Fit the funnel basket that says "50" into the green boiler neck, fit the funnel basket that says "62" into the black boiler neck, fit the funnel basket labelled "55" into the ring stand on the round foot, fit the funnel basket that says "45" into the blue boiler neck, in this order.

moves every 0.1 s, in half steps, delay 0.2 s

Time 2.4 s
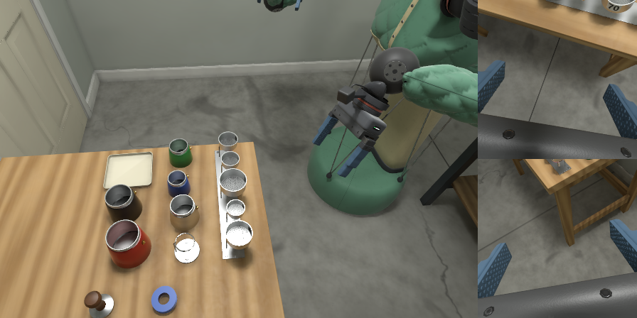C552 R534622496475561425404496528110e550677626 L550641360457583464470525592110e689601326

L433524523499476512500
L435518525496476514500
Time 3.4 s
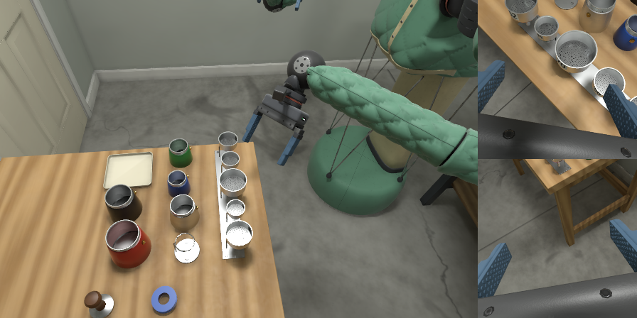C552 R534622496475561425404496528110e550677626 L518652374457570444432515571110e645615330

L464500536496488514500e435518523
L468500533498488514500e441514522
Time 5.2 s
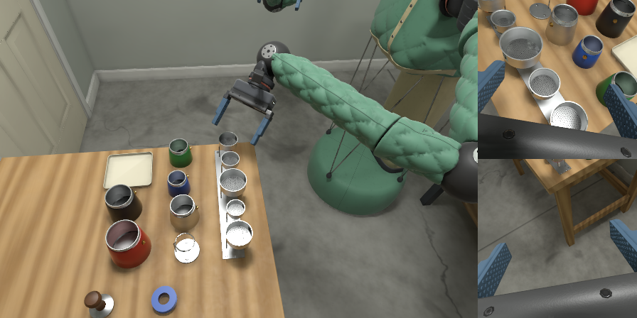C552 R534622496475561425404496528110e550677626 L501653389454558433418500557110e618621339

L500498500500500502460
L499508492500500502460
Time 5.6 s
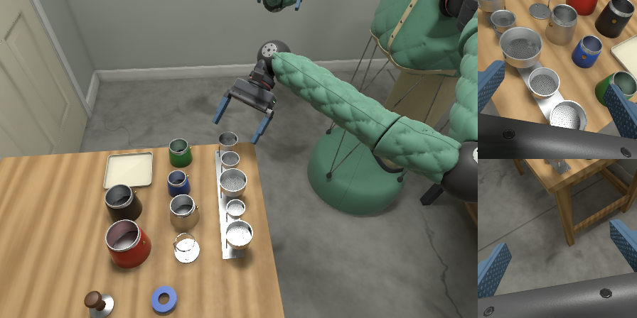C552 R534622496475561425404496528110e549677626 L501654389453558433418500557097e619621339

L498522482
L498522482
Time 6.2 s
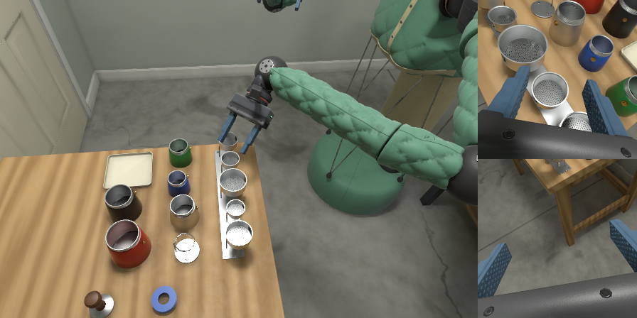C552 R534622496475561425404496528110e549677626 L500661383454557432418500557060e621622338

L497526494
L498516500
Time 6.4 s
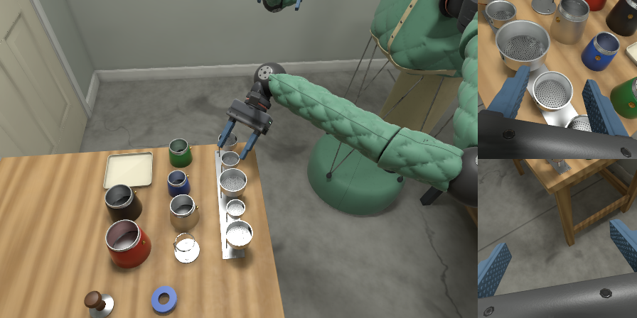C552 R534622496475561425404496528110e549677626 L499666381453557432418500557060e622624338

hold
hold
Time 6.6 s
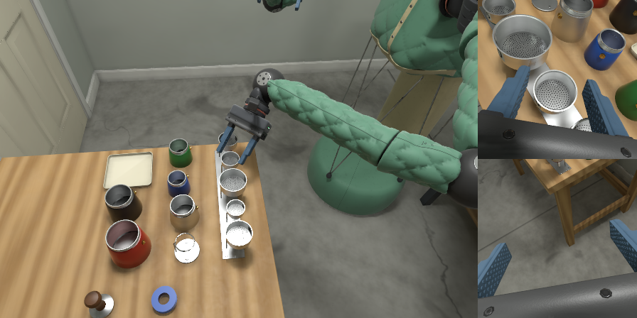C552 R534622496475561425404496528110e549677626 L499669381453557432418500557060e622625338

L502494502500500500486
hold
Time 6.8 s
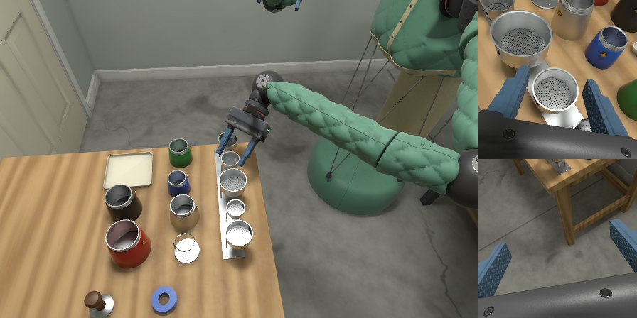C552 R534622496475561425404496528110e549677626 L499670381453557432418500557060e622625338

hold
hold
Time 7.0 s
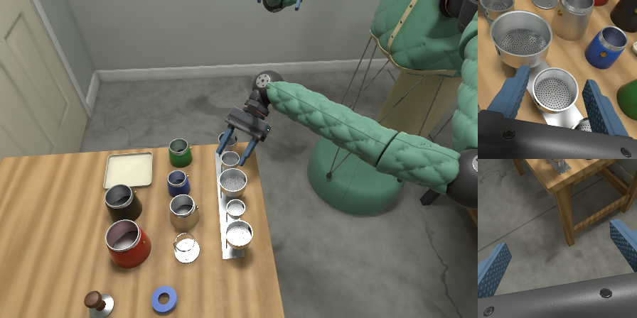C552 R534622496475561425404496528110e549677626 L499669381453557432418500557060e622625338

hold
hold
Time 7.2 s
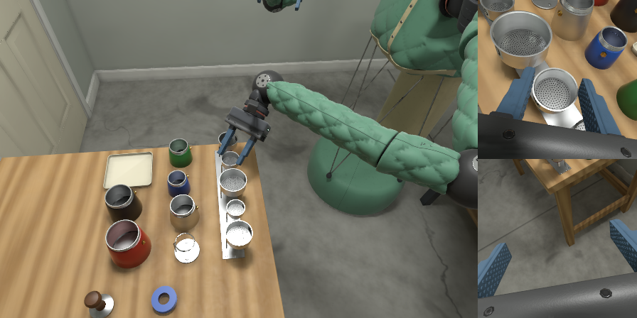C552 R534622496475561425404496528110e549677626 L499669381453557432418500557049e622625338

L502472502500502502496
L500446504500504502500
L485428508500508500500
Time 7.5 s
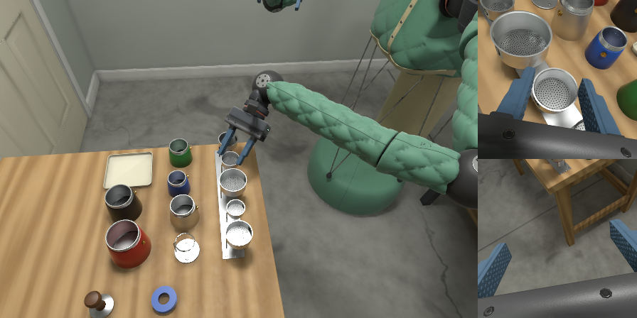C552 R534622496475561425404496528110e549677626 L499669381453557433418500557049e622624338

L466430516500512500500e473478509
L439454525500520500500e460484516
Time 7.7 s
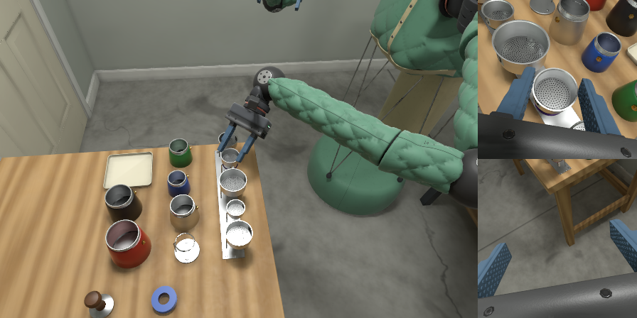C552 R534622496475561425404496528110e549677626 L498662381452557434419500559049e622622338

L418482533500528500500e453498521
L407496536500530502500e449510527
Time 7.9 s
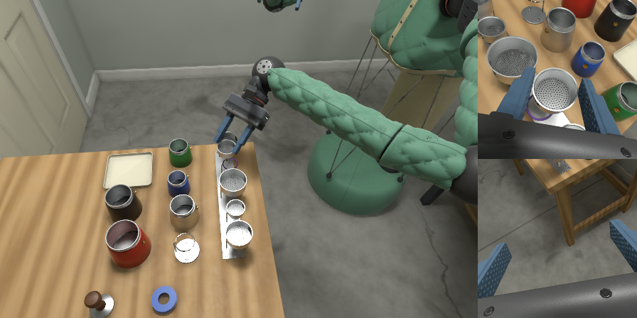C552 R534622496475561425404496528110e550677626 L493655383448557436422499563049e619619339

R502496502 L405500540500530502500e444508530
L415502537500528502500e449506529
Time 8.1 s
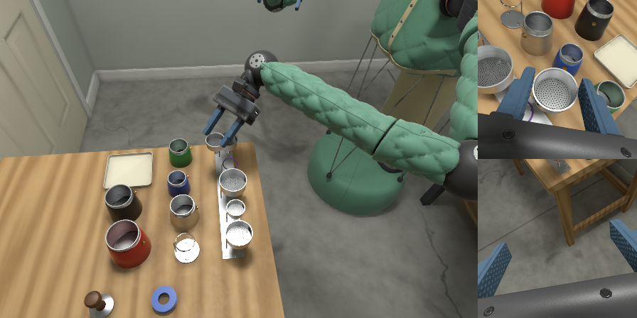C552 R534622496475561425404496528110e550677626 L483655387442557442430500571049e614620341

L426502534500526502500
L443504526500518500500
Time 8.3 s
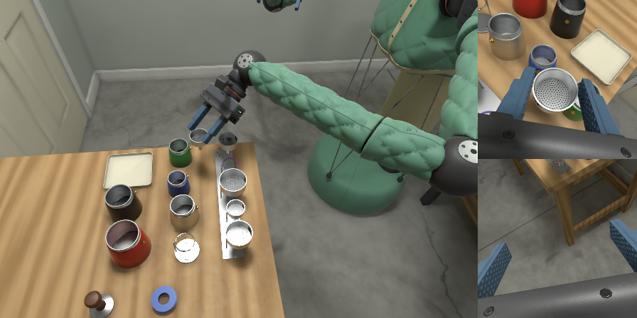C552 R534622496475561425404496528110e549677626 L473656390436557449437500578049e609620344

L462506518
L481504512
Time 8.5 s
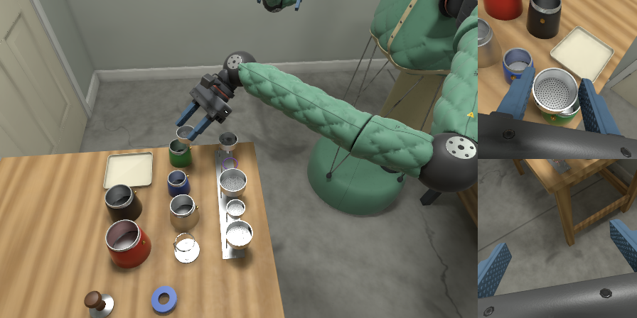C552 R534622496475561425404496528110e549677626 L465656394432557454444500583049e605621346

L496500504500500502500
L502496502
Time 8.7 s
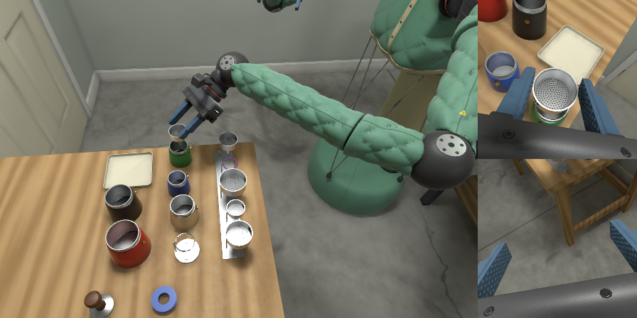C552 R534622497475561425404496528110e549677626 L462657395431557456446500584049e604621347

hold
hold
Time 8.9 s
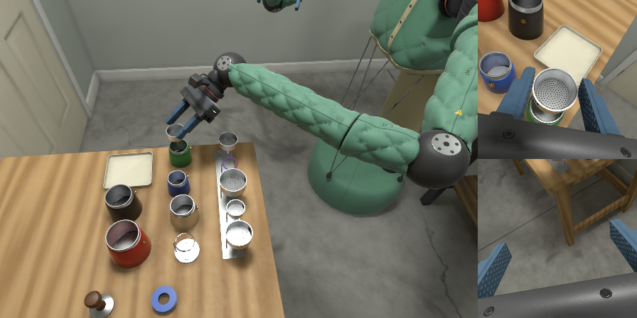C552 R534622497475561425404496528110e549677626 L461658395431557456446500584049e603621347

hold
L502518502
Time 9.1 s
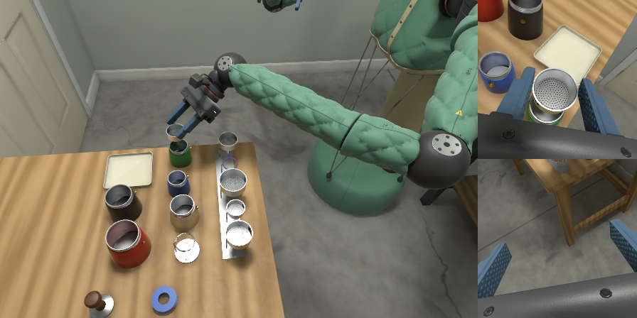C552 R534622497475561425404496528110e549677626 L461657395431557456446499584049e603621348

L502538500
L500544500
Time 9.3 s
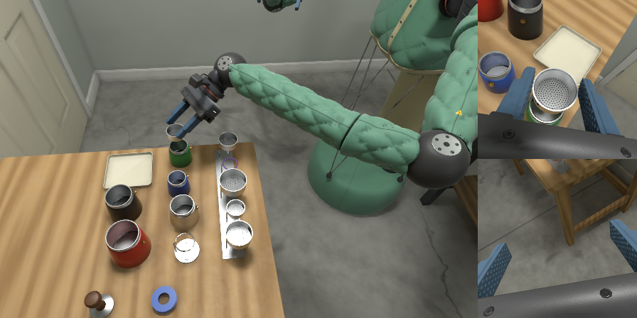C552 R534622497475561425404496528110e549677626 L461659395431557456446499584049e603622348

L502538502
L502528504e491514509
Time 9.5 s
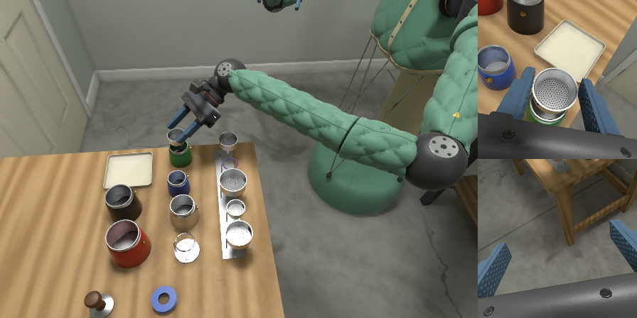C552 R534622496475561425404496528110e549677626 L461665395431557456446499584049e603625348

L502522502e489508509
L502518502
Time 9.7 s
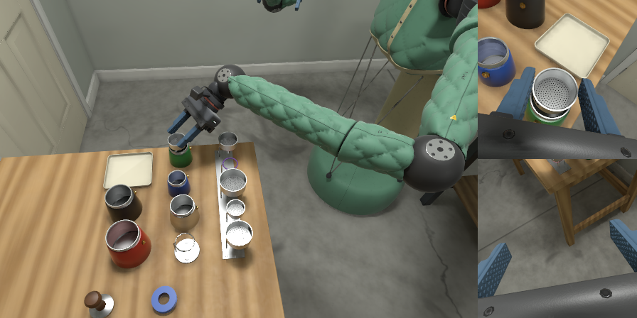C552 R534622496475561425404496528110e549677626 L461668395431557456446499584049e604626348

L502518502500502498505
L502508502
